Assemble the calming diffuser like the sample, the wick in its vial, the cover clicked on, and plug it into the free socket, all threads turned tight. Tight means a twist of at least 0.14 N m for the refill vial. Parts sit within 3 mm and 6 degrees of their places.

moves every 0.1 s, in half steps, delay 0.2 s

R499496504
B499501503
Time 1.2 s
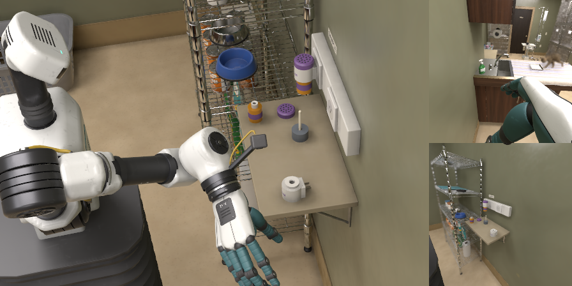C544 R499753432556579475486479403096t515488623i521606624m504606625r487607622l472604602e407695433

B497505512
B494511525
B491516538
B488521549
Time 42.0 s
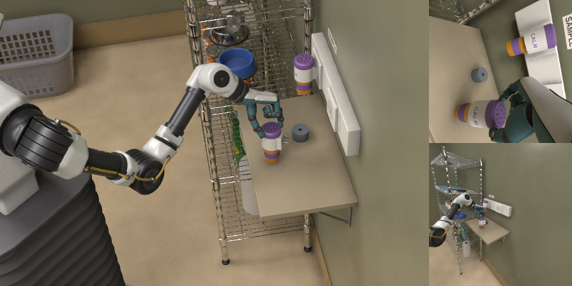C544 R503833597530588463580498560032t511513624i516575625m506545562r490543556l478542551e418827559

R493494495500408500500
R493494493500410500500
R494494491500412502500
R496494491502412502500
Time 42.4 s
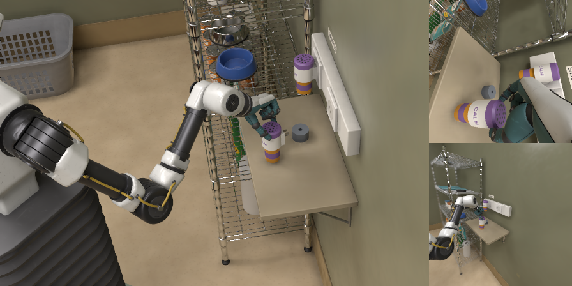C544 R503833597547587488528498596032t511513624i516575625m506545562r490543556l478542551e424832538

R497494491502412502500
R500494490500408502500
R502494490500404502500
R506494491500402502500
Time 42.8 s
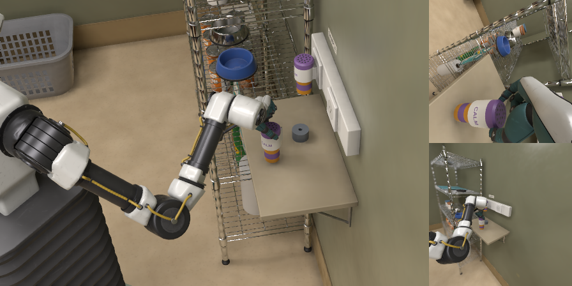C544 R502833597546587517468499595032t511513624i516575625m506545562r490543556l478542551e436823518

R506492491502406502500
R503490494502424502500
R498492498502450502500
R496494497500474500500
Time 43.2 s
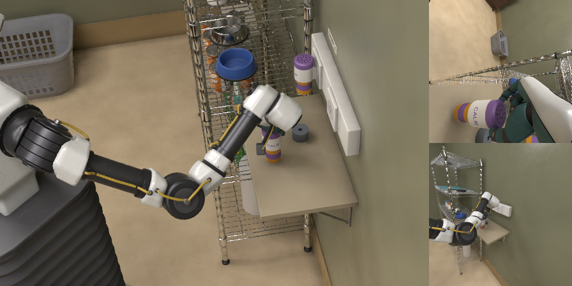C544 R503833596526588541417498556032t511513624i516575625m506545562r490543556l478542551e446811523

hold
hold
hold
hold
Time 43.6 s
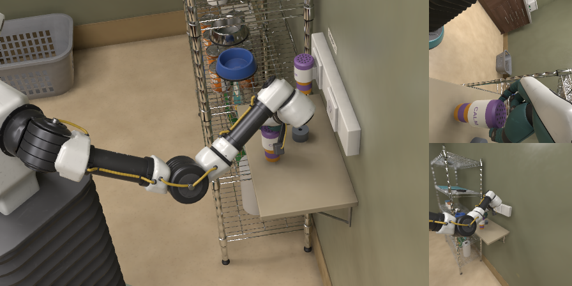C544 R502833596518587545409498541032t511513624i516575625m506545562r490543556l478542551e449806531

hold
hold
R496506499
R496514501500504502500
R496512501500516502500
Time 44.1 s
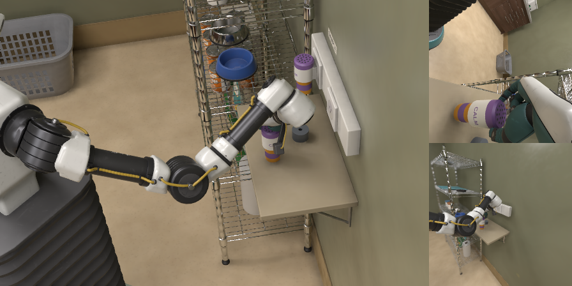C544 R503833596518588545409498542032t511513624i516575625m506545562r490543556l478542551e449806531

R496504501500532502500
R493504503498558500500
R493504505500580500500
R491504506500594500500
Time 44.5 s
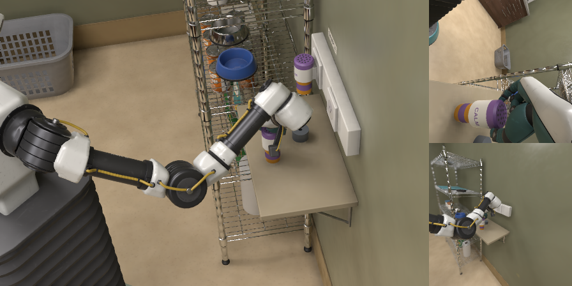C544 R503834596522588543414497551031t509514624i516575625m506545562r490543556l478542551e448809528

R492504509500598500500
R496504511500598498500
R498504512500594498500
R498504510500590498500
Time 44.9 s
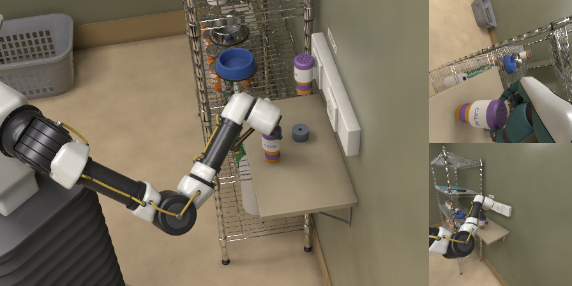C544 R502834596542588523457497590032t509514624i515575625m506545562r490543556l478542551e440819516

R501504508500590500500
R501504506498588500500
R503504507498592500500t507525496
R503504505498594500500
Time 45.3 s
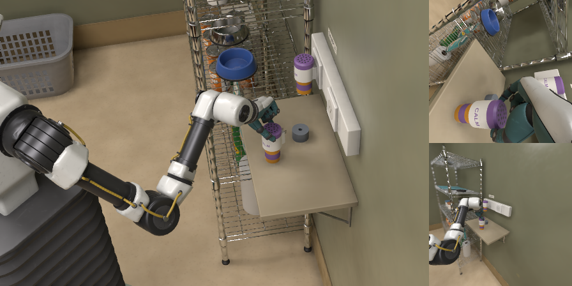C544 R503834597548588495517496599031t508514624i516575625m506545562r490543556l478542551e427830529

R505504505498600500500
R506504503498602500500
R506504503498604500500
R506504501498606500500
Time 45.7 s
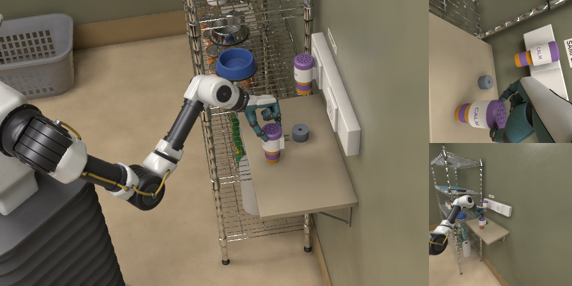C544 R504834597535588468572496569032t509514624i516575625m506545562r490543556l478542551e418831552

R506504499498600500500
R505504497498590500500
R503504496498580500500
R501504496500564500500
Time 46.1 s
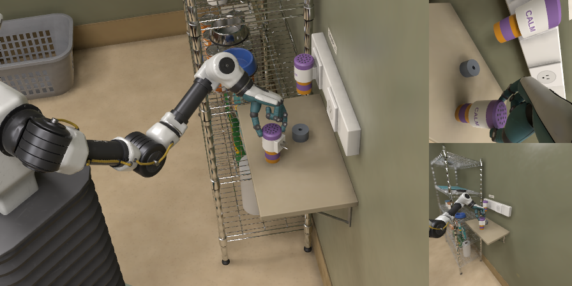C544 R504835597506588453600497507032t509513624i516575625m506545562r490543556l478542551e421818569

R501502496500548500500
R499494496500528500500
R496486497500510500500
R496486499500488500500
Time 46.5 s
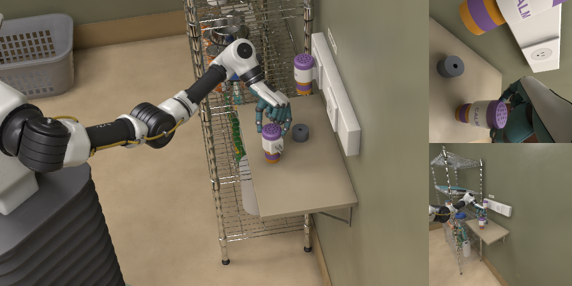C544 R505835597485588454593497463032t509514624i516575625m506545562r490543556l478542551e428802577

R494488499500470500500
R490492500500448500500
R490492500500434500500t502526495
R489494502500424500500
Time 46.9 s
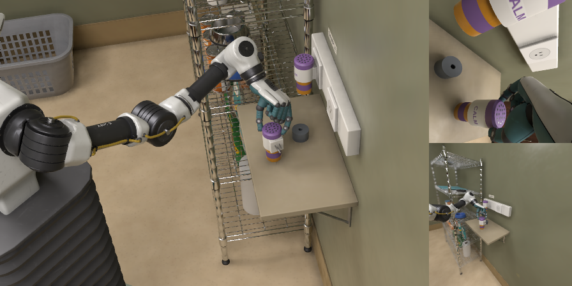C544 R505833597486588454594497467032t512513624i516575625m506545562r490543556l478542551e427804576

R489496502500412500500
R488496500500402500500
R489494496500398498500
R489492496500398498500
